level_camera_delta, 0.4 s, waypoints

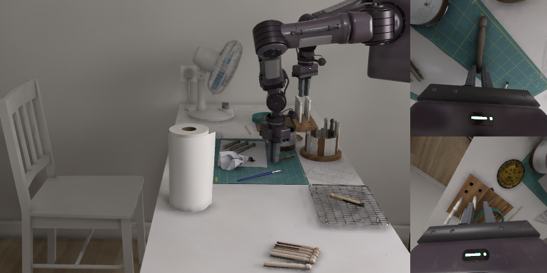R 408 529 2238, 0 100 0, -75 0 -66, 21. L 244 669 1840, 0 100 0, 57 0 -82, 11. Base. Camera 687, 0 31 95, 100 0 0

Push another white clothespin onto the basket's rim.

R495500532501506500500 L501497500500500500489 B500500500
